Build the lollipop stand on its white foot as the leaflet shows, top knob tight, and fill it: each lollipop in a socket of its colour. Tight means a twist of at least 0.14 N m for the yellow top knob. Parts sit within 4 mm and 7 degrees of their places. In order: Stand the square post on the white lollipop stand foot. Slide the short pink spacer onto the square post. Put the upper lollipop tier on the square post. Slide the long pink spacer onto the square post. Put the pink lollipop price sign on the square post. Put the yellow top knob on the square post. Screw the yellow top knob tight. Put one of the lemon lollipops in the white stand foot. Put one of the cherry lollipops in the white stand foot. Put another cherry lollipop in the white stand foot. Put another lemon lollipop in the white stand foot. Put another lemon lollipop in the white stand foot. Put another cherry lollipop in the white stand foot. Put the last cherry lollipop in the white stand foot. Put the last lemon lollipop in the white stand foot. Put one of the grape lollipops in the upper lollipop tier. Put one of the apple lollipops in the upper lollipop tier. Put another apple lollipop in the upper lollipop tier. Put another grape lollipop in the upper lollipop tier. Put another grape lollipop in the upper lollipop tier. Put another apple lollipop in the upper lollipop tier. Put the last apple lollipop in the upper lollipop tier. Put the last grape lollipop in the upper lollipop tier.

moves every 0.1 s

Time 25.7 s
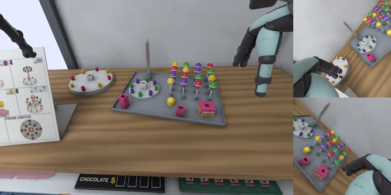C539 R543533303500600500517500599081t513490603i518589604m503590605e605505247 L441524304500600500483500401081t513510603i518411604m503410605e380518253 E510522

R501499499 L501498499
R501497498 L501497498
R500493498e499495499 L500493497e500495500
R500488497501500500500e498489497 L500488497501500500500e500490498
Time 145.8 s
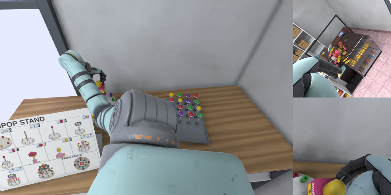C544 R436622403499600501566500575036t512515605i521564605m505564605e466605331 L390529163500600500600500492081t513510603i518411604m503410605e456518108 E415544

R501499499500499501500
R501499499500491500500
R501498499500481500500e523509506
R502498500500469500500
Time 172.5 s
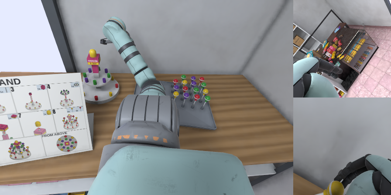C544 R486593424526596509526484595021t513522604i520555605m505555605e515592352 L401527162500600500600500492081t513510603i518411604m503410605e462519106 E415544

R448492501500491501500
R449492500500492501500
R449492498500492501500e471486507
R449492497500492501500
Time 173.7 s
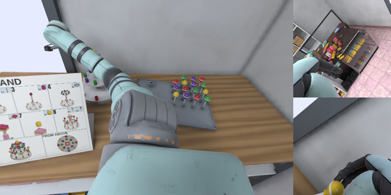C544 R427601417522596516494485599021t513522604i520555605m505555605e482583353 L401528162500600500600500492081t513510603i518411604m503410605e462519106 E415544

R498527498500497501500
R500517499499498500500
R501508498
R501501498
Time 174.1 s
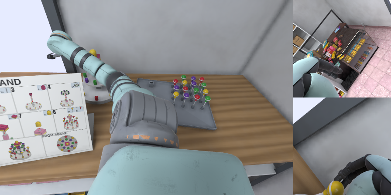C544 R427608416522596516491486599021t513522604i520555605m505555605e483586352 L401527162500600500600500492081t513510603i518411604m503410605e462519106 E415544

hold
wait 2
Rt500511497m500496499
R502498500
hold
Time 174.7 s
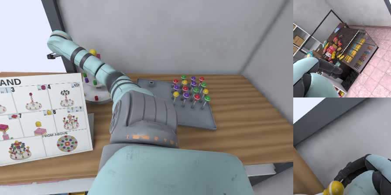C544 R427608416522596516491486599021t513522604i520556605m505555605e483586352 L401527162500600500600500492081t513510603i518411604m503410605e462519106 E415544

hold
hold
R502498500
R502499501
R502500501
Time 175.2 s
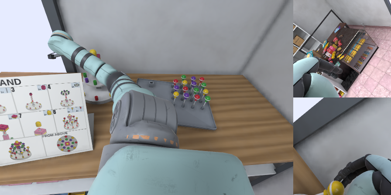C544 R427608417522596516491486599021t512522604i520556605m505555605e484586352 L401527162500600500600500492081t513510603i518411604m503410605e462519106 E415544

R501502500
R501503500
R501503500
R502504499501500501500
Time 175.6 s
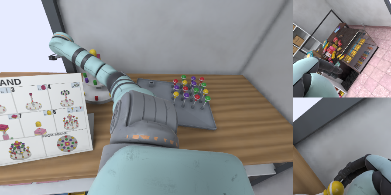C544 R427610417522596516491486599021t512522604i520556605m505555605e484586352 L401527162500600500600500492081t513510603i518411604m503410605e462519106 E415544

R502504498
R501503498
R501503498501500500500
R502504499
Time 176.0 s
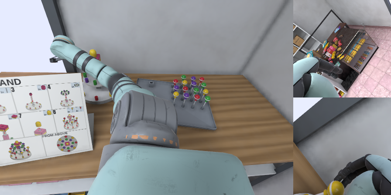C544 R427612417521596517491485598021t512522604i520556605m505555605e485588351 L401527162500600500600500492081t513510603i518411604m503410605e462519106 E415544

R501504498501500501500
R501502498501500501500t501505499i500497499m500497499
Rt501500500i500499500m500499500
Rt500499500i500501500m500501500
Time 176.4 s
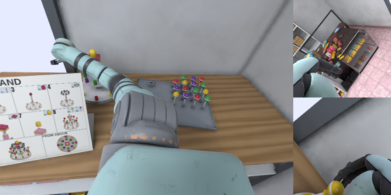C544 R427614417520596518491483598022t513521604i520556605m505555605e486589351 L401527162500600500600500492081t513510603i518411604m503410605e462519106 E415544

Rt500499500i500502500m500502500
Rt500499500i500503500m500503500
Rt500498500i500503500m500503500
Rt500497500i500504500m500504500
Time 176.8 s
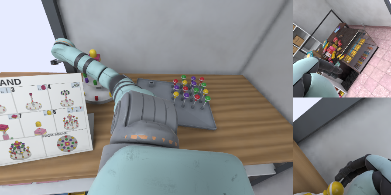C544 R427614417520596518491483598027t513519604i520559606m505559606e486589351 L401527162500600500600500492081t513510603i518411604m503410605e462519106 E415544

Rt500498500
Ri500501500
hold
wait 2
R499490498
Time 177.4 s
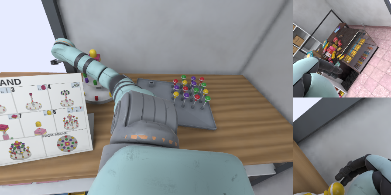C544 R427613417520596518491484598031t513518604i520561606m505561606e486589351 L401527162500600500600500492081t513510603i518411604m503410605e462519106 E415544

R498481496t500498500i500502500m500501500
R499472497e495491503
R502465499499501501500m500501500e495488505
R509460503e498486506
